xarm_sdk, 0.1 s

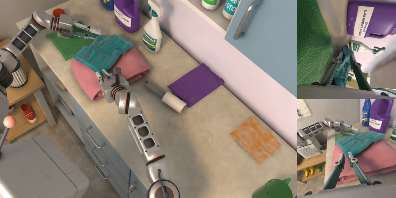R 658 356 105, 20 88 -43, 98 -22 0, 15. L 804 594 63, 71 -64 -28, 21 -19 96, 28. Camera 275 -239 1050, 41 34 -85, 73 -68 8
right.set_servo_cartesian([658.0, 356.5, 105.4, 179.8, -64.4, 77.5])
right.set_gripper_position(88)
left.set_servo_cartesian([803.6, 594.0, 62.8, 106.2, -0.1, 48.0])
left.set_gripper_position(165)

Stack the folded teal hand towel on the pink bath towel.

right.set_servo_cartesian([657.8, 356.4, 105.5, 179.8, -64.4, 77.6])
left.set_servo_cartesian([787.7, 608.6, 67.8, 106.2, -0.1, 48.1])
